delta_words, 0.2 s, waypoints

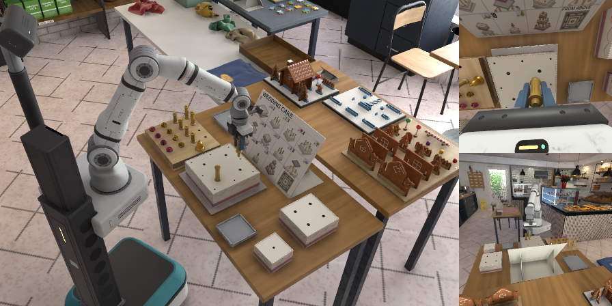R 46 1117 1323, 0 100 0, 56 0 -83, 23. Base. Camera 1330, 0 66 75, 100 -1 0

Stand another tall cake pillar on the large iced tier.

R right 7 down 10 near 12 tipaway 0 close 23
